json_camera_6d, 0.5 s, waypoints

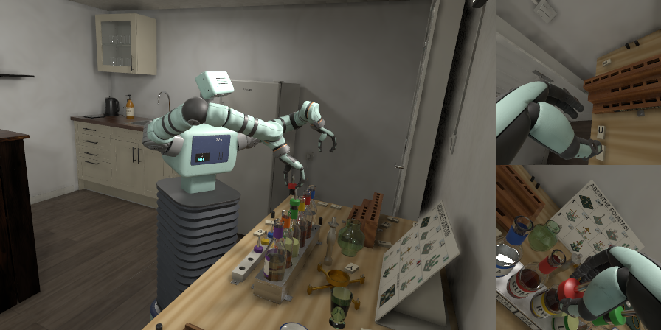R 167 71 1193, -7 96 25, 90 17 -39, 25, tips 12 20 104, 18 57 105, 3 57 105. L 363 -70 1498, -6 96 26, -97 0 -24, 44, tips 13 -11 105, 18 -68 105, 3 -68 106. Base. Camera 1448, 6 -97 -25
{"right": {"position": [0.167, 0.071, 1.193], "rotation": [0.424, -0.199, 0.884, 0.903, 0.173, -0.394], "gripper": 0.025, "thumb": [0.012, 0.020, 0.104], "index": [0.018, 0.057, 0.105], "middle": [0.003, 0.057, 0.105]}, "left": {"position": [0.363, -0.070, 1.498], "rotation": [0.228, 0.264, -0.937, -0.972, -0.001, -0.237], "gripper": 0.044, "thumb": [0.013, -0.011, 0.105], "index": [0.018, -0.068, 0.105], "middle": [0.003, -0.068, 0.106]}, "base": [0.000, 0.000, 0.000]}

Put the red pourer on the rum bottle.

{"right": {"position": [0.227, 0.052, 1.205], "rotation": [0.424, -0.201, 0.883, 0.904, 0.164, -0.396], "gripper": 0.009, "thumb": [0.015, 0.050, 0.093], "index": [0.017, 0.038, 0.099], "middle": [0.004, 0.047, 0.101]}, "left": {"position": [0.363, -0.070, 1.498], "rotation": [0.228, 0.263, -0.937, -0.972, 0.000, -0.236], "gripper": 0.045, "thumb": [0.013, -0.011, 0.105], "index": [0.018, -0.068, 0.105], "middle": [0.003, -0.068, 0.106]}, "base": [0.000, 0.000, 0.000]}
